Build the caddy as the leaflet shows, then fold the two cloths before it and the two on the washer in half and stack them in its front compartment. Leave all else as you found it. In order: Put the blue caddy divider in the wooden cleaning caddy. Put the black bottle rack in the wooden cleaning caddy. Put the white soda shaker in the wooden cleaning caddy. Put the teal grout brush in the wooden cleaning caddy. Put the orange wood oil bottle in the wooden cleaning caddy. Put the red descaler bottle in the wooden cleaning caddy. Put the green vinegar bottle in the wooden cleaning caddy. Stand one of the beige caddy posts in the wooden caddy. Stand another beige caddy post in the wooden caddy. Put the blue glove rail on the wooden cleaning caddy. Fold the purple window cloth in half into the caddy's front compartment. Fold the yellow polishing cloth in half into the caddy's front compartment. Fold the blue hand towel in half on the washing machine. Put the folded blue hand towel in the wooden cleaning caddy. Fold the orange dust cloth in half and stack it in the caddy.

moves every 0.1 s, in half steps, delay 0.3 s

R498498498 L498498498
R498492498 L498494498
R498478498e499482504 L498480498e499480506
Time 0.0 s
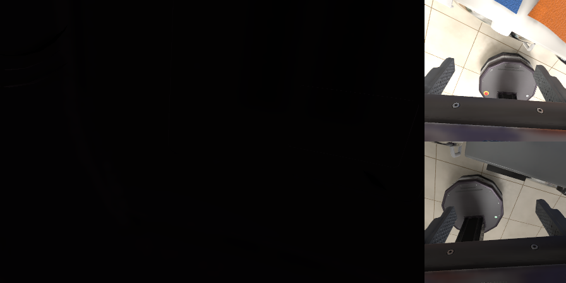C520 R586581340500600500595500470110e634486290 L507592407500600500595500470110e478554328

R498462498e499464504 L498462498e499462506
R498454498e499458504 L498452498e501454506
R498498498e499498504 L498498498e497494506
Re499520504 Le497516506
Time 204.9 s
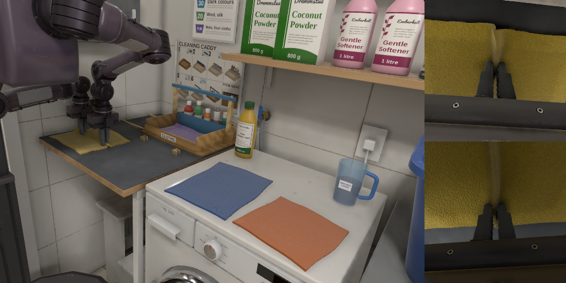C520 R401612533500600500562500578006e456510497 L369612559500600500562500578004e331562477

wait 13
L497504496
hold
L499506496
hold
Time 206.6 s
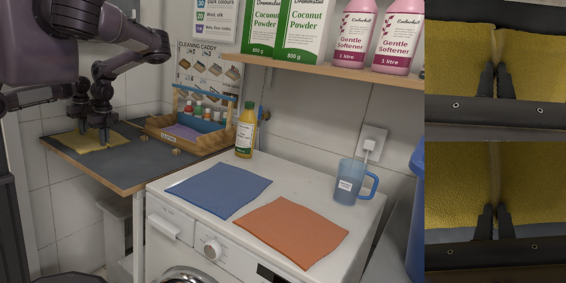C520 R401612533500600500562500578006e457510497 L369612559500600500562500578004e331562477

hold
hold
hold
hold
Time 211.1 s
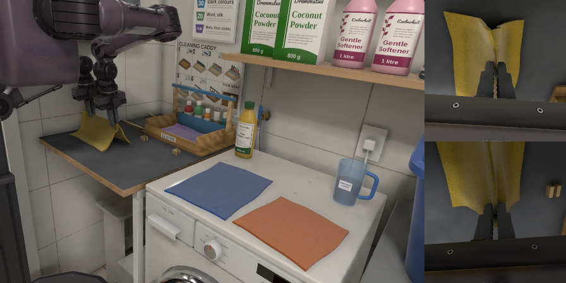C520 R412590535509599512562485577006e464493496 L380590561509599511563486577004e333564480

R548474494505500495500e531478476 L548474494507500495500
R552480493505500495500 L550478494505500495500
R553484491 L551482491505500495500
R551486489504502497500 L553486491505500495500
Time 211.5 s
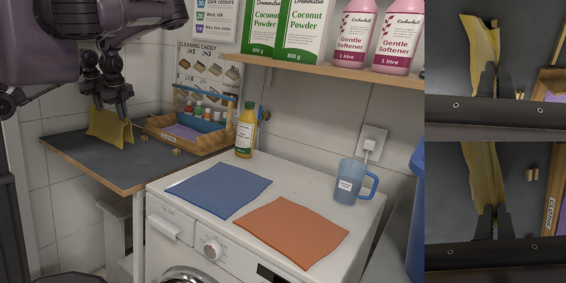C520 R423582535514597517561477576006e470482491 L391582561514598517562478576004e332565487

R551488489504500497500 L551488491
R553486489503500496500 L551486489503500496500
R553486489503500496500 L553488489503500496500
R551488489504500497500 L551488489504500497500
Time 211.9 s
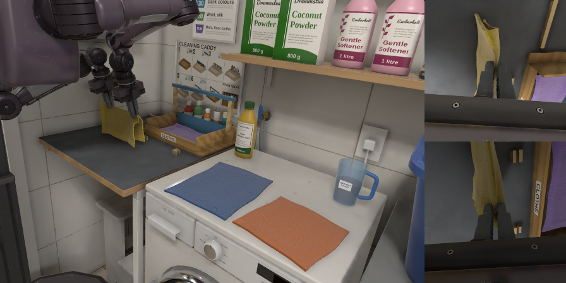C520 R433580534516597520561474575006e476480486 L401579560516597520561475575004e332566493

R551490487504500497500e527486462 L551490487504500497500
R553492485 L551490487503500496500
R550492483502500498500 L551492485503500496500
R550494481503500496500e531508456 L550494483504502497500
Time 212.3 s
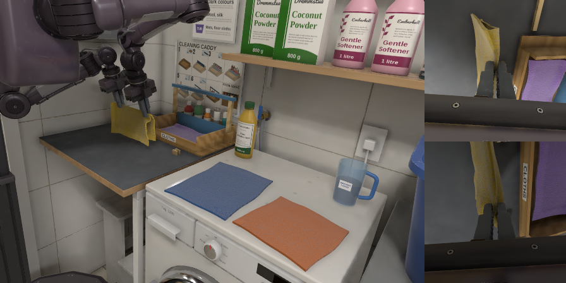C520 R445577532518596523561471574006e484478477 L413577558517596522561472574004e336567501

R550496479e530512454 L550496481504502497500
R550498479e524502454 L549496477
R546498480502500498500 L546498478502500498500
R540498481 L540500481501500496500
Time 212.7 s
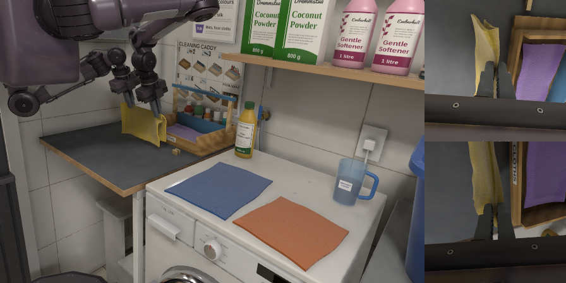C520 R457576528520595525560468574006e490477468 L425576554519595524561469573004e340566509

R534498483502502498500 L532498484
R526498486 L526498486502500498500
R519498491 L519498491
R511498494 L511498494
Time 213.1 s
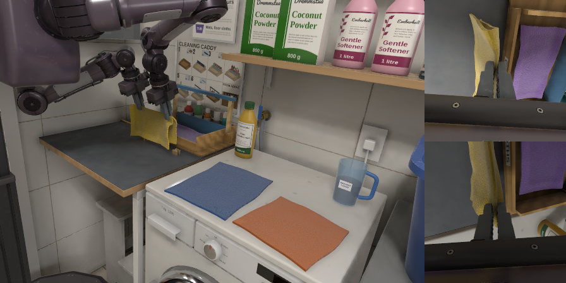C520 R467576524521594525560467573006e495477458 L435576550521595525560468573004e346566514

R503500496
R500500498
hold
L498498500
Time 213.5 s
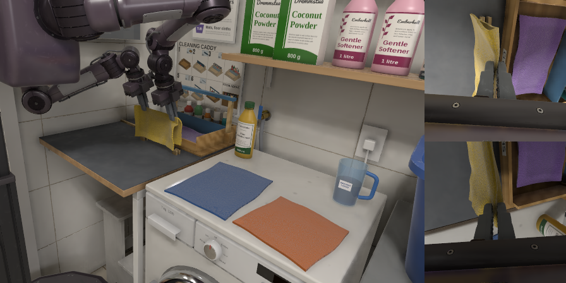C520 R471576522522594526560466573006e497477453 L439576548521594525560467573004e349565516

R498498498 L498498500502500500500
hold
hold
R496498501
hold
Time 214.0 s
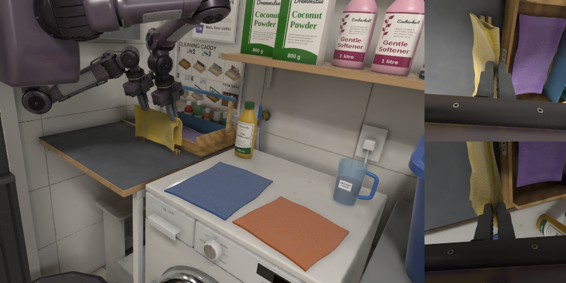C520 R471576522522594526560466573006e497477452 L439576548521594526560467573004e349565516

hold
L498500500502500498500
hold
hold
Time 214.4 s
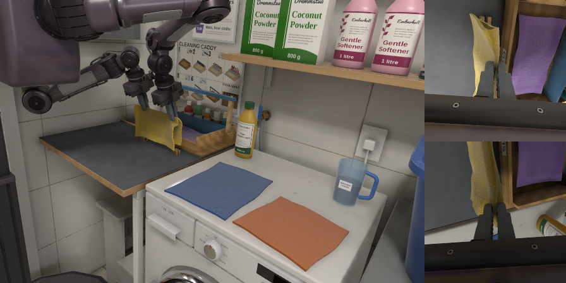C520 R471576522522594526560466573006e497477453 L439576548521594526560467573004e349565516

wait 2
R501498504500498500500 L501498504
R507498509500496500500 L505498509500498500500
R512498517 L512500517
R517500522502500500500 L517502524
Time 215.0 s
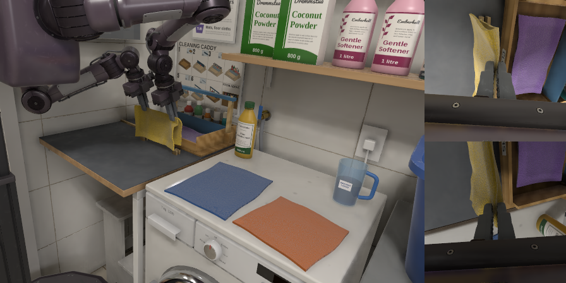C520 R471576522522594526560466573006e497477453 L439576548521594526560466573004e348565516

R520500528 L522500529502500498500
R522500531e494498517 L524500531
R525500533 L525500533
R525502535 L525502535502500498500
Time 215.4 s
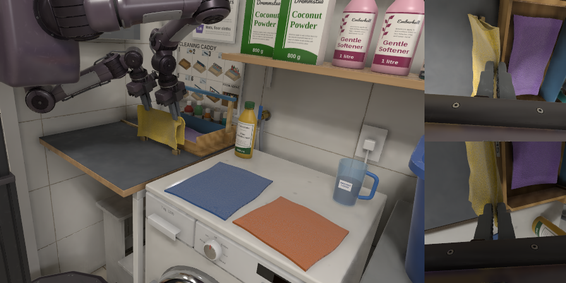C520 R474576526521594526559466573006e497478453 L442576552521594526559467573004e352564518

R525506533502500498500 L525504533
R524508531 L525508533504500497500
R524510531 L524510531
R522512531502500498500 L522512531
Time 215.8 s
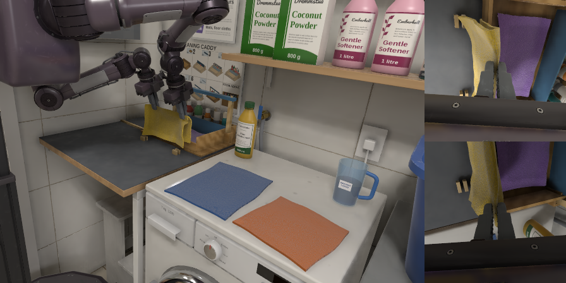C520 R480576534521594527559466573006e496478456 L448577559521594526559466573004e357562520

R522514529504500497500 L522516531504500497500
R522516529 L522516531503502496500
R522520529502500498500e489512526 L522518529
R522520529504500497500e489512526 L520520528504500497500
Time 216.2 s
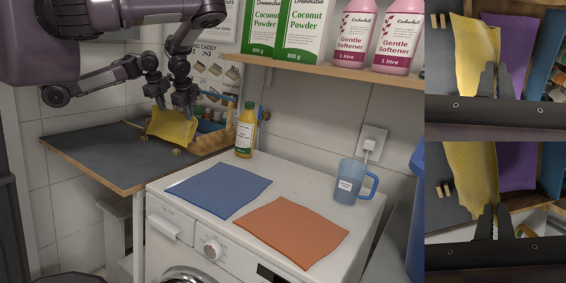C520 R487580542522593528558464573006e494481461 L455580568522593528559464573004e363559525

R520522528504500497500 L520522528
R519524524504500497500 L520524528503500496500
R517526524504500497500 L519526524503500496500
R517528524504500497500 L517528524503500496500
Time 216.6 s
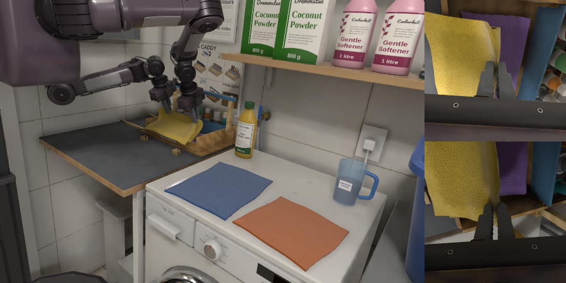C520 R492584548523593529558462572005e493483464 L460584574524593529559463572004e365557527

R517528524 L517528524503500496500
R517528524502500498500 L517526524504500497500
R517526524503500496500 L517528524504500497500e519482522
R517526524 L517526524504500497500
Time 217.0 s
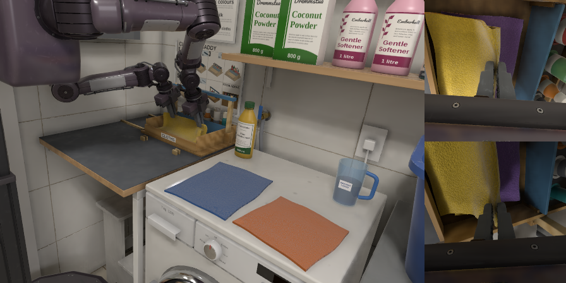C520 R496590554525592531558460571006e491488468 L465591580525592531558460571004e367555530

R517524524 L517522524
R517518522 L517518522502500498500
R514514518 L513514521
R512510515 L510510515
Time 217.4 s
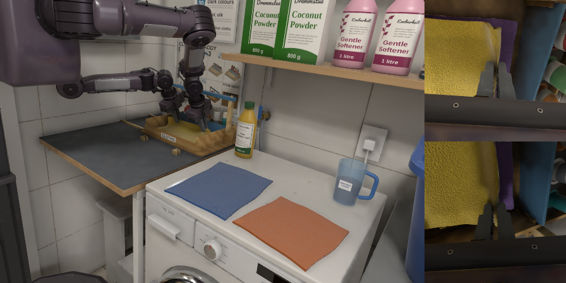C520 R501597559526591533557458571005e488493473 L469597585526591533557458570004e370552533

R507506509 L508506511
R505502507502500498500 L505502507
hold
hold
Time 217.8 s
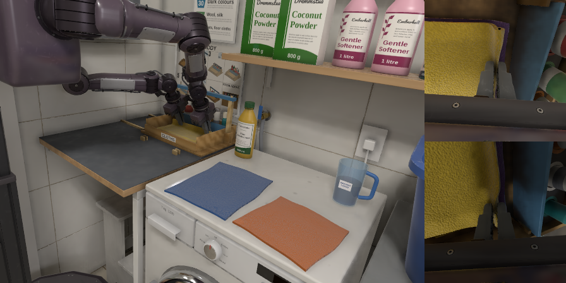C520 R505601564526591533557458571005e485498477 L473601590527590533557457570004e375548535

hold
R498498498
L496500501
L494500501
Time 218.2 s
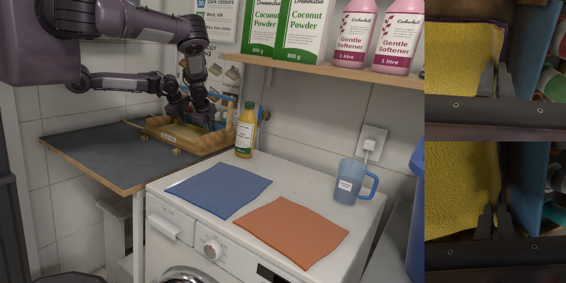C520 R506602565527590533556457571005e484498478 L474602591527590533557457570004e376547535

hold
hold
hold
R502496502500502500500 L500496502
R505496505 L503494508
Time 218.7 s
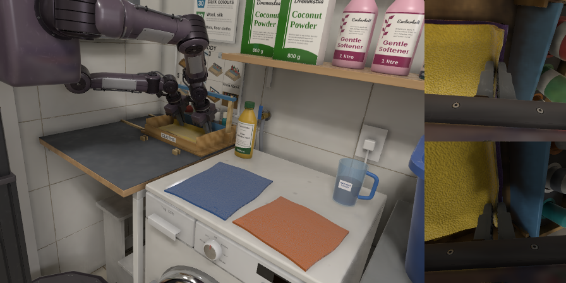C520 R506602565527590533556457571005e484499478 L474602591527590533557457570004e376547535

R505496505 L503492508500500500500
R503496504 L503494506
R500496502
R500496498500500500500
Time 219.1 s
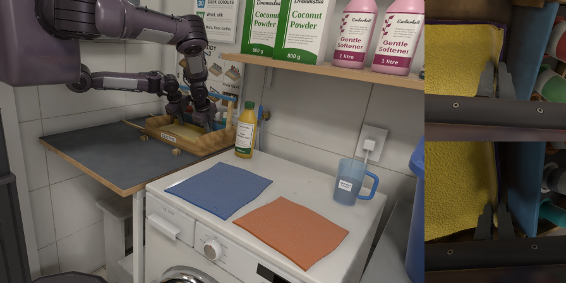C520 R507601567527590533557457570005e484499479 L475601593527591533557458570004e377546536

hold
R498498498
R498498498500500500515 L498498500500500500517
hold
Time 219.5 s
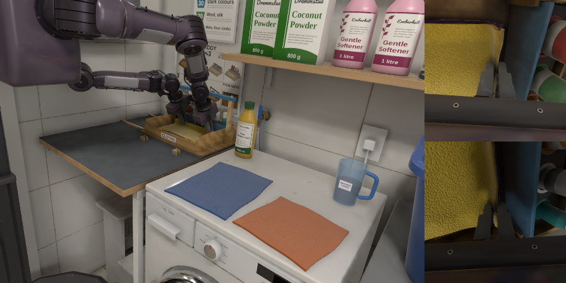C520 R507601567527591533557458570005e483499479 L475601593527591533557458570004e378545536

hold
hold
hold
hold
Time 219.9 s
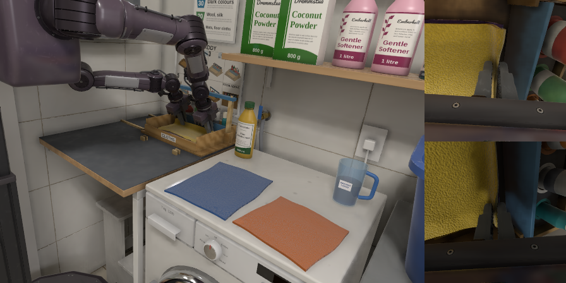C520 R507601567526591533557458570005e483499479 L475601593526591532557458570015e378545536

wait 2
L496496499
R498490500 L498490500
R498482502 L500482500
R498472500 L498472498
